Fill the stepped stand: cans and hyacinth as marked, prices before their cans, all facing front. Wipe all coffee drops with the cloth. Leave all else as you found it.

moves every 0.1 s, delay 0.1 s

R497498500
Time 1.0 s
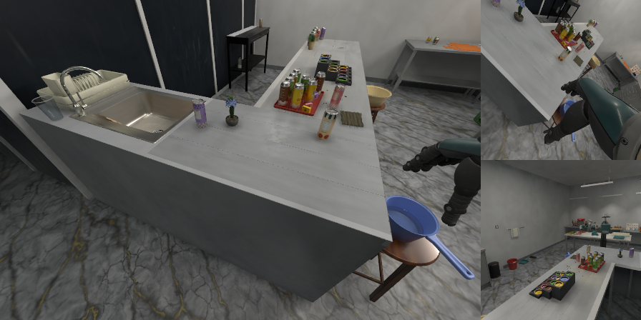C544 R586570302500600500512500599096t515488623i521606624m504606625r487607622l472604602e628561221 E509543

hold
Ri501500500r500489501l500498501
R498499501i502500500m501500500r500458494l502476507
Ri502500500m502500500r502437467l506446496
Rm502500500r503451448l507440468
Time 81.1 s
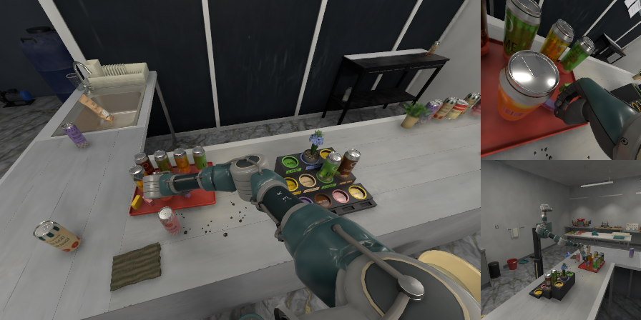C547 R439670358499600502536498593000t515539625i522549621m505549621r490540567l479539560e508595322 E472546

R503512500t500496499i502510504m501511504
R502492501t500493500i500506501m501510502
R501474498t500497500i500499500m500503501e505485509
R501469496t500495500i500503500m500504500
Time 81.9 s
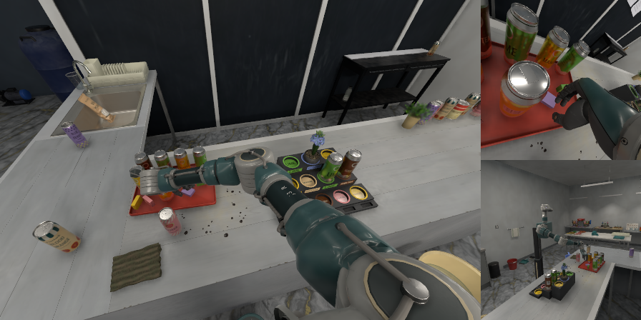C547 R440662357500600500537500593029t515525625i524569626m507569626r490540567l479539560e511589324 E472546

hold
hold
hold
R499500498
hold
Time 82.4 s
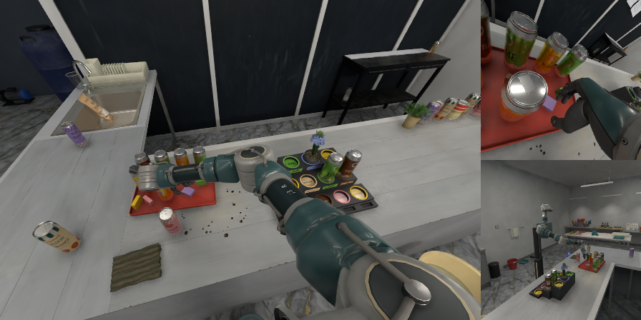C547 R440660358500600500537500593036t515521625i524572626m507572626r490540567l479539560e511589324 E472546

hold
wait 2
R501500499
hold
hold
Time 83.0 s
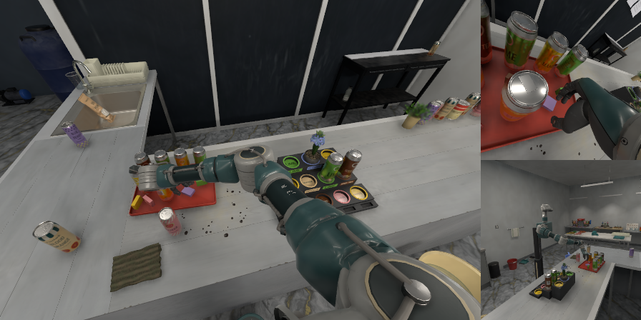C547 R440661358500600500537500593036t515521625i524572626m507572626r490540567l479539560e511589324 E472546

hold
R499487498
R499473498t500498500i500502500m500502500
R497458499t500493500i500507500m500507500e501479508
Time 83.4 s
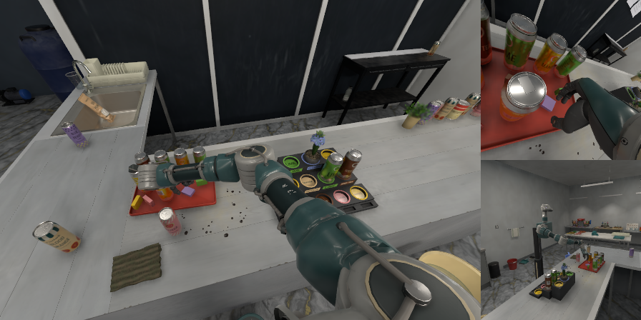C547 R440658358500600500536500593036t515521625i524572626m507573626r490540567l479539560e512588324 E472546

R494453499500499500500t500487500i500512500m500512500e499476508
R492463499500493500500t500485500i500514500m500514500
R493479498500487499500
R495490499500482499500
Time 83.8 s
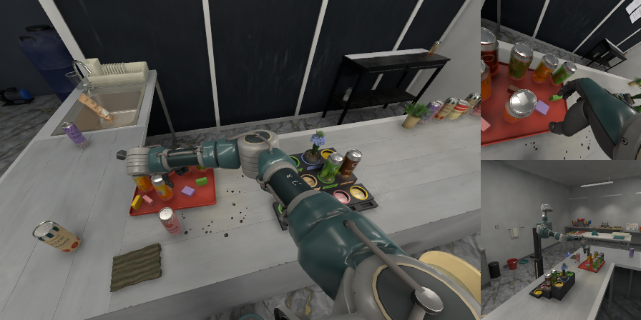C547 R438641358500600500528500596067t515506625i524588626m507588626r490540567l479539560e514579328 E472546

R496493499500480500500
R497495499500480500500
R496495499500480500500
R495495499500480500500e513493504
